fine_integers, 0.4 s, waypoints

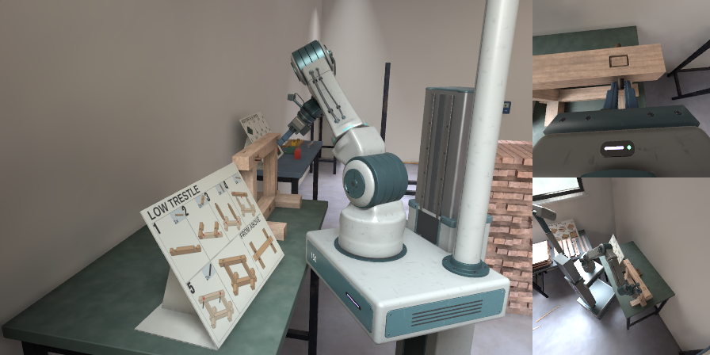R 60 -649 248, 59 -35 -73, -51 -86 0, 11. Base. Camera 541 771 526, -27 -92 -27, -96 29 0
6030,-64906,24835,26518,-7316,10458,1082,0,0,0

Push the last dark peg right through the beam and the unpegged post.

5861,-64783,24938,26566,-7381,10499,2982,22,-7,4
